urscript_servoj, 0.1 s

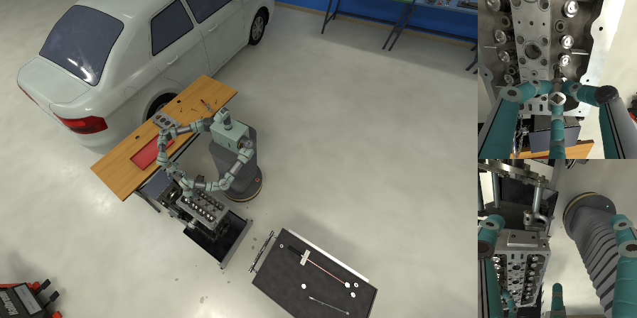R joints 97 41 -86 91 147 -124 -71, 507 -226 1032, -12 8 -99, -96 25 14, 142, tips 0 -82 146, 71 41 147, -71 41 147. L joints 79 3 -62 68 108 -132 -42, 612 -1 983, 18 0 -98, 82 56 15, 17, tips 0 16 145, 14 -8 145, -15 -9 146. Torso joints 361. Base. Camera 748 730 2515, -36 -34 -87, -57 82 -9
servoj([1.6905, 0.7222, -1.4924, 1.5844, 2.5625, -2.1595, -1.2320]) # right
rq_move(0) # right
set_thumb([0.000, -0.082, 0.146]) # right
set_index([0.071, 0.041, 0.147]) # right
set_middle([-0.071, 0.041, 0.147]) # right
servoj([1.3828, 0.0558, -1.0800, 1.1924, 1.8806, -2.3076, -0.7336]) # left
rq_move(225) # left
set_thumb([0.000, 0.016, 0.145]) # left
set_index([0.014, -0.008, 0.145]) # left
set_middle([-0.015, -0.009, 0.146]) # left
set_torso([0.361])
set_base([0.000, 0.000, 0.0000])

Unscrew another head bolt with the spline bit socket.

set_index([0.070, 0.040, 0.147]) # right
servoj([1.3834, 0.0548, -1.0892, 1.1862, 1.8721, -2.2873, -0.6576]) # left
rq_move(252) # left
set_thumb([-0.001, 0.003, 0.138]) # left
set_index([-0.006, -0.001, 0.134]) # left
set_middle([0.008, 0.003, 0.132]) # left
set_base([0.000, 0.000, 0.0004])
